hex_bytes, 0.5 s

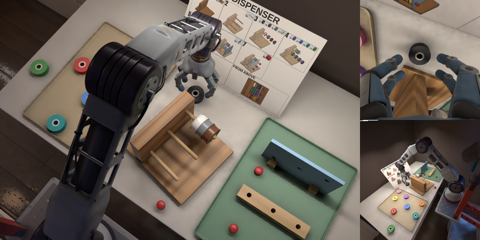R 43 1055 537, -5 99 -16, 96 0 -28, 66, tips 19 -41 147, 18 41 146, -18 41 146, -18 -41 146. Base. Camera 1124, -1 93 37, 100 1 0

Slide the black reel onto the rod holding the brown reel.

82B80293A8008008009088008428008007C28008007B580080084A800800800800
